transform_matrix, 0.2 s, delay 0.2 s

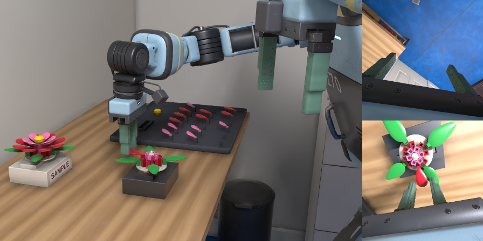R 563 -68 92, 1 1 -100, 29 96 1, 30. L 321 345 331, 1 0 -100, -25 97 0, 110. Base. Camera 475 902 470, -3 -95 -31, -100 3 2
right matrix: -0.955 0.295 0.015 0.563 0.295 0.955 0.006 -0.068 -0.012 0.010 -1.000 0.092; gripper: 0.030
left matrix: -0.969 -0.249 0.008 0.321 -0.248 0.969 0.003 0.345 -0.009 0.001 -1.000 0.331; gripper: 0.110
base: 0.000 0.000 0.000

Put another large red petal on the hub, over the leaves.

right matrix: -0.955 0.295 0.015 0.563 0.295 0.955 0.005 -0.068 -0.013 0.009 -1.000 0.097
